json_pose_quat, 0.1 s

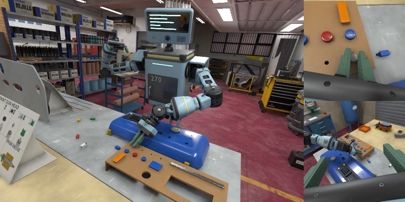R 345 -220 452, 57 77 -29, 81 -58 5, 110. L 618 135 17, 68 -27 -68, -36 -93 0, 15. Base. Camera 1153 510 479, -83 -46 -33, -50 86 8
{"right": {"position": [0.345, -0.220, 0.452], "rotation": [0.254, -0.708, -0.382, -0.538], "gripper": 0.110}, "left": {"position": [0.618, 0.135, 0.017], "rotation": [0.074, 0.901, -0.170, 0.392], "gripper": 0.015}, "base": [0.000, 0.000, 0.000]}

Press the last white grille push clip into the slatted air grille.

{"left": {"position": [0.618, 0.135, 0.024], "gripper": 0.000}}
